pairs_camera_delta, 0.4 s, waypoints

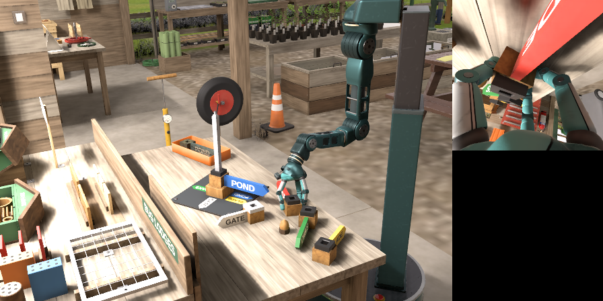R 273 203 1766, 13 98 -13, 99 -11 13, 46, tips 0 -60 155, 14 8 154, -15 8 154. Base. Camera 892, -5 -93 -38

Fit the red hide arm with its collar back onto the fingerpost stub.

position x=-6 y=-28 z=-11 rotation rx=+0.0 ry=-0.7 rz=-0.1 grip=-15 thumb thumb_x=+0 thumb_y=+34 thumb_z=-4 index index_x=-14 index_y=-9 index_z=-7 middle middle_x=+18 middle_y=-10 middle_z=-10 | base forward=+0 left=+0 turn_left=-0.1
